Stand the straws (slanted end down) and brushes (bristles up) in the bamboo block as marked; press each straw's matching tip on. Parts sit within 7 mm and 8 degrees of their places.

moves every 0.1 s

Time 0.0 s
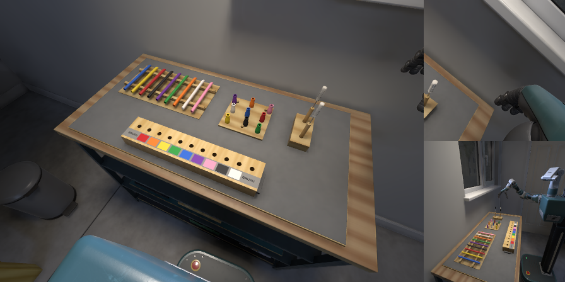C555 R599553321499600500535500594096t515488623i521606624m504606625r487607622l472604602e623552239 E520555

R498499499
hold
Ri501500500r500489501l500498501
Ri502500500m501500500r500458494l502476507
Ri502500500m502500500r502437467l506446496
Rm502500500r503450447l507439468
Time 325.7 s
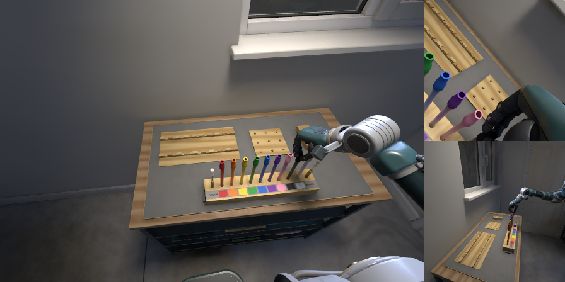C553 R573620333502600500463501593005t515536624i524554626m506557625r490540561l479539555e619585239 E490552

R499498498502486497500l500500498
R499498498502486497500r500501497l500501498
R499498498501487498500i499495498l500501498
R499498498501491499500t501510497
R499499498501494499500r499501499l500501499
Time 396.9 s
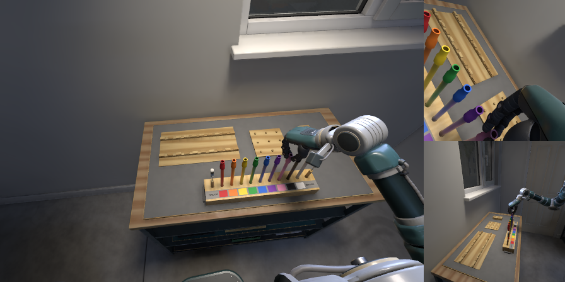C553 R565620332504600503446500584005t515536624i524555626m507557625r490542556l478542551e610600242 E490552

hold
Rt501509497i499496498r500501500
Rt501510497i499495498
R498500499t501511496m499495498
R497500499
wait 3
Rt501505499i499497499m500497499
R498501500t500500501i500499500m500499500
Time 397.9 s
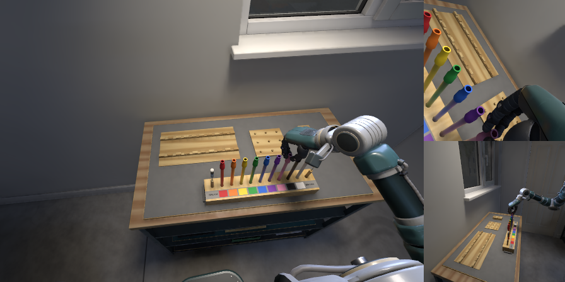C553 R564620332504600503446500584004t515537624i524555625m506557625r490543556l478542551e609600242 E490552

Rt500499500i500501500m500501500
Rt500499499i500502500m500502500
R499501500t500499499i500503500m500503500
Rt500498500i500504500m500503500
R498499500t500498500
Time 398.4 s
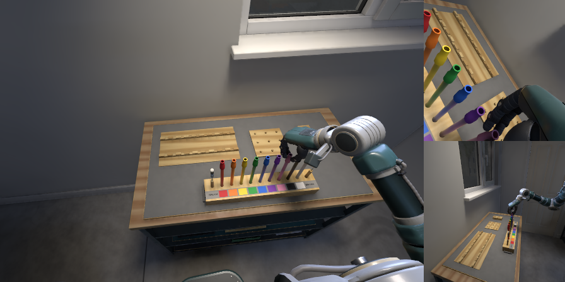C553 R564621332504600503446500584010t514534624i524558625m506560625r490543556l478542551e609600243 E490552

Rt500498500
hold
Rt501500500
Ri500502500r500499501l500499501
R500499499499500501500m500501500r500498504l500500503
R501498499497500502500i500502500l501498505
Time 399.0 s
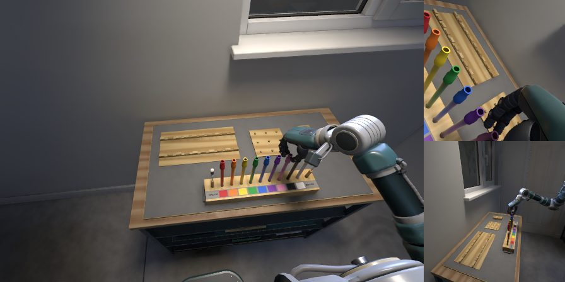C553 R564621333503600502446500584014t515532624i524561625m506562625r490541559l478542553e609600243 E490552

R502498499497500503500t500499500l500499503
R501498499497500503500r500500502l501497504
Rr500500502
Rl501499503
Rr500500502
Rr500500502
Rt500501500i500497500m501498500r500500504l500500501
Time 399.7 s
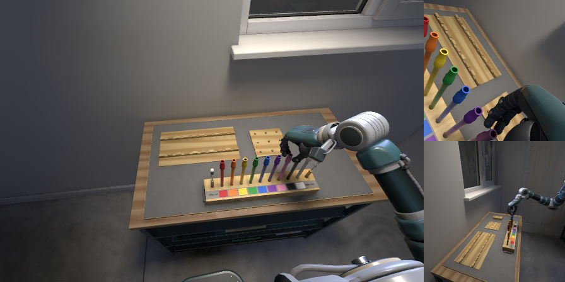C553 R564620332500600498446501584016t515531624i524562625m506562625r490541563l479539559e610600244 E490552

Rt500503500i500495500m501496500
Rm500496500
Rt500503500i500495500m500496500
Rt500503500i500495500m500496500
Ri500495500m500495500
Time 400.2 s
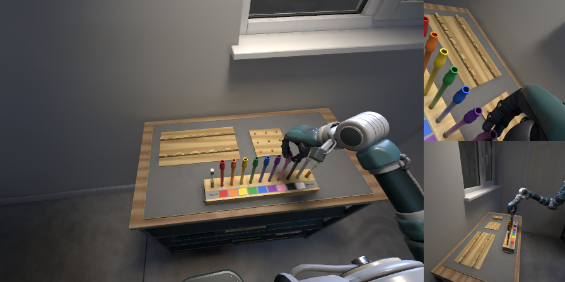C553 R564620332500600498446501584007t515534624i524556626m506557625r490541566l479539559e610600244 E490552

Rt500499500i499498500m500499500
Rt501505499i499498499m500499499r500500499l500500499
Rt501511497i498497498m500497498r500500497l500500497
Rt501513496i499496498m499496498l501500497
Rt501507498i499497499m499497499r500500497
